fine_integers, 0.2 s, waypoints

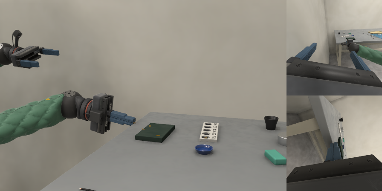R 671 -393 824, 56 -81 -18, 10 -15 98, 0. L 573 40 988, 54 -84 -7, -82 -51 -26, 110. Camera 206 -1166 1093, 54 81 -21, 83 -56 -3
67142,-39327,82445,16899,5205,4407,0,57340,4000,98814,16101,-11804,17356,11000

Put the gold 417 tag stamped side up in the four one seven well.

67175,-39384,82829,16894,5214,4405,0,57343,3999,98802,16100,-11817,17360,11000
